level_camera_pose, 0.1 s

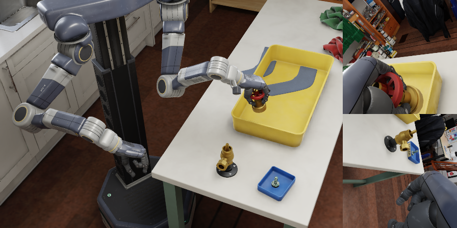R -200 1229 1065, 12 94 -32, 93 0 36, 15, tips 15 26 124, 15 68 126, 7 43 74, -10 40 66, -21 39 60. L 245 1173 1334, 19 98 3, -96 19 -22, 20, tips 14 -30 123, 22 -65 124, 4 -65 123, -13 -64 122, -28 -66 110. Base. Camera 1405, -5 67 74, 100 7 0
R450807516512594468593500536015t500500500i500500500m500500500r500500500l500500500 L561793584519598503404519478020t500500500i500500500m500500500r500500500l500500500 B500500500

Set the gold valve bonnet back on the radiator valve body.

L550793572512599503407513465006t503480494i498512496m501504498r500499500
